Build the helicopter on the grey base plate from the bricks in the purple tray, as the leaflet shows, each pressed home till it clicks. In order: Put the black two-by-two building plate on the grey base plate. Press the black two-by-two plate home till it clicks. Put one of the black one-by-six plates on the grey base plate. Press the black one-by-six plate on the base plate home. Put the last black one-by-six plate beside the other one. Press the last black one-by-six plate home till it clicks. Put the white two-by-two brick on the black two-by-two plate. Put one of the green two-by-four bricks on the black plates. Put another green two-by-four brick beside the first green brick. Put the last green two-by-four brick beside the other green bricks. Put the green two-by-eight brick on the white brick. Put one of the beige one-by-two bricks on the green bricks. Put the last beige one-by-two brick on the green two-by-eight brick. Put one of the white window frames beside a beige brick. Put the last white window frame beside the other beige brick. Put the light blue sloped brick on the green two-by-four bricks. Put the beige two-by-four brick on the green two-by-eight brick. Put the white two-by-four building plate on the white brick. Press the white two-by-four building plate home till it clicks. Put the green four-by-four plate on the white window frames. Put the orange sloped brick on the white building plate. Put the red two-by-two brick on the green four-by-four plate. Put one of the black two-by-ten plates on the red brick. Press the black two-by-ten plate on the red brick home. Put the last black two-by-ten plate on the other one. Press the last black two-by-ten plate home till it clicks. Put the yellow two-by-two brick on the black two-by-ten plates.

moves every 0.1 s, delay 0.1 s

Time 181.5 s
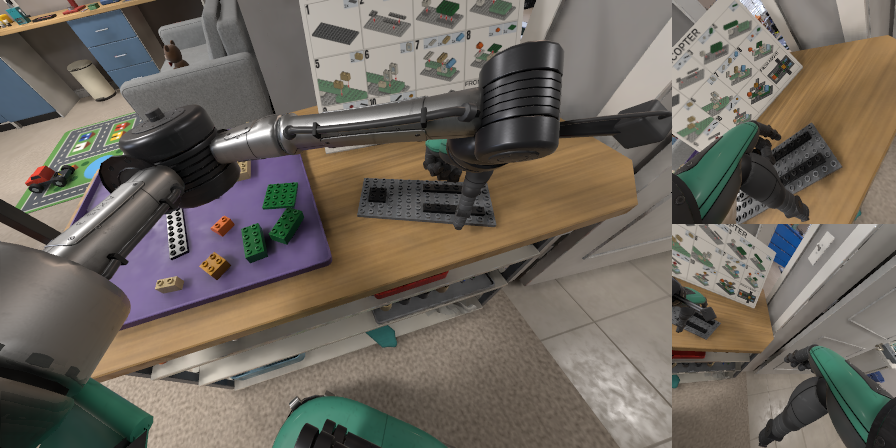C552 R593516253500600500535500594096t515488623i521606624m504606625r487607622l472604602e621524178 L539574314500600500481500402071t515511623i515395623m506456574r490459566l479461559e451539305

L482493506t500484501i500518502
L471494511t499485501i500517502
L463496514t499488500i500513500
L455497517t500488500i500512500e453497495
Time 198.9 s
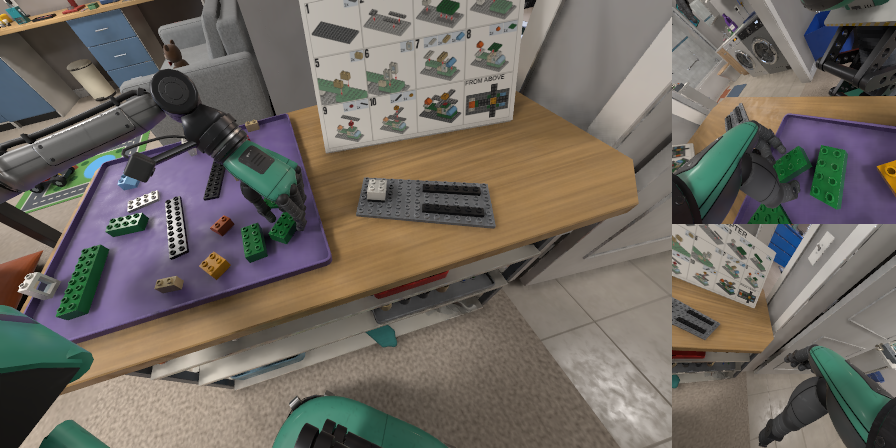C552 R592516253500600500535500594096t515488623i521606624m504606625r487607622l472604602e621524178 L468579311500600501409500541027t515483624i515424625m507457574r490459566l479461560e384533270

Lt500496500i500504500
Li500504500
Lt500497500i500504500
Lt500496500i500504500
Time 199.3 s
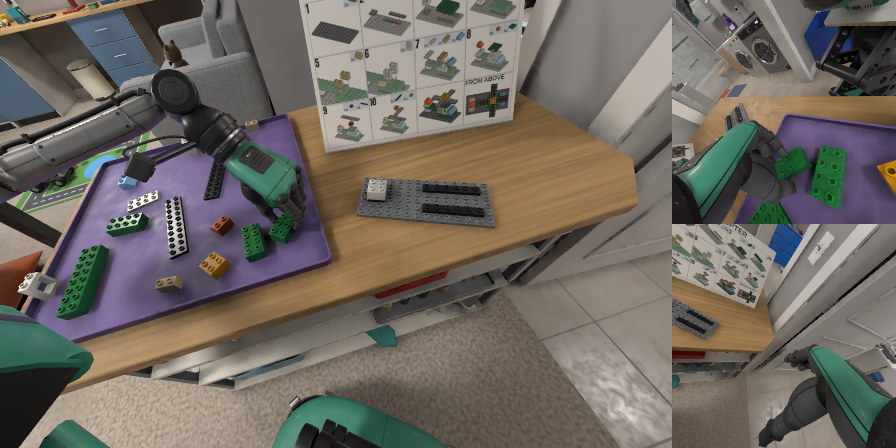C552 R592516253500600500535500594096t515488623i521606624m504606625r487607622l472604602e621524178 L468579311500600501409500541018t515477624i515430625m507457574r490459566l479461560e384533270

Lt500496500i500504500
Lt500499500i500501500
Lt501487497i502514497m500500499r500500499l500500498
Lt502473491i504527490m500500497r500500497
Lt504464485i506535484l501500497
Lm500500497r500500497
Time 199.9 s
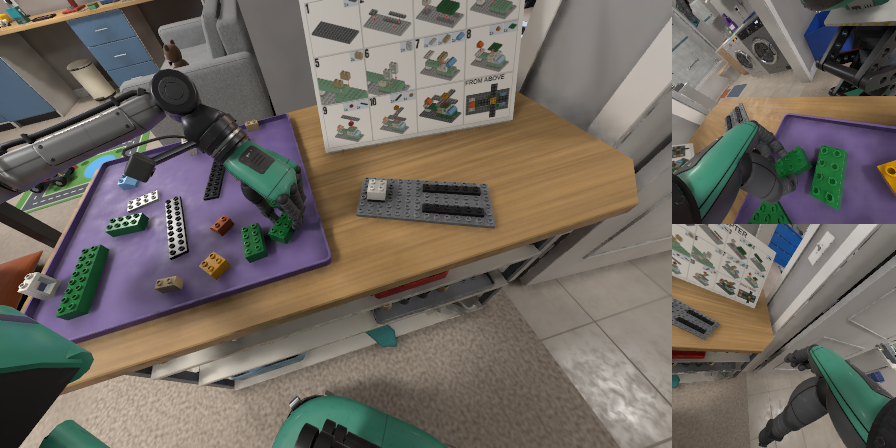C552 R592516253500600500535500594096t515488623i521606624m504606625r487607622l472604602e621524178 L468579311500600501409500541014t515474624i515433625m507457572r490460564l479461558e384533270

Lt504463485i507535484m500500497r500500497l501499497
Lt504464485m500500497
Lm500500497r500500497l500500498
Lm500500497r500500497l500500498
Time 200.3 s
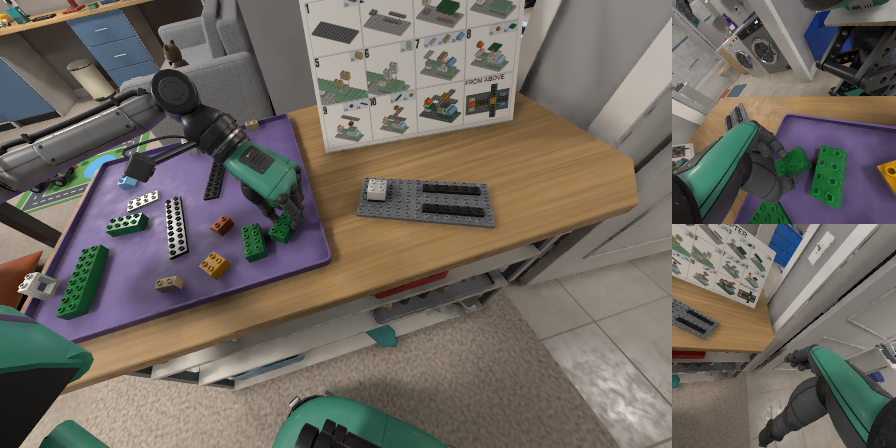C552 R592516253500600500535500594096t515488623i521606624m504606625r487607622l472604602e621524178 L468579311500600501409500541013t515473624i515434625m507457568r490460561l479460555e384533270

L500495500
L500486500m500500497r500499497l500499498
L504476500500499500500
L511469501
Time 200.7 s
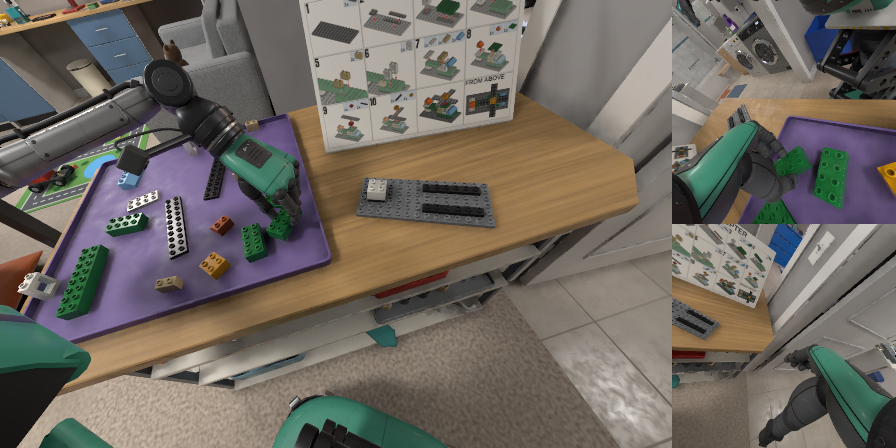C552 R592516253500600500535500594096t515488623i521606624m504606625r487607622l472604602e621524178 L468575311500600501409500541013t515473624i515434625m507457565r490459558l479460553e384532270

L524472503500498501500m500499498r500499499l500499499e515504521
L539480506500496501500e524508531
L549489508500495500500e531511535
L553497508500495499500m500499500r499499499l500499499e535512534
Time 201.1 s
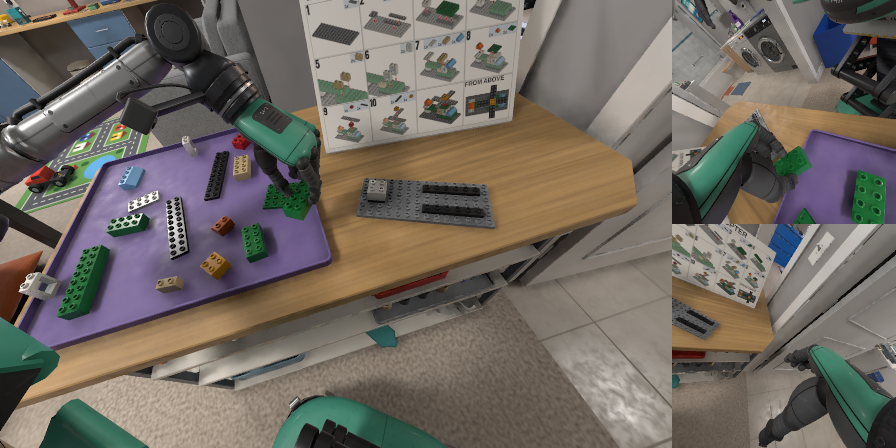C552 R592516253500600500535500594096t515488623i521606624m504606625r487607622l472604602e622524178 L481565313500600500407499537014t515473624i515434625m507456563r490458557l478459551e390534279

L554500508500495499500e538510531
L554502507500495500500e540508529
L554502507501495499500
L554502508501495499500
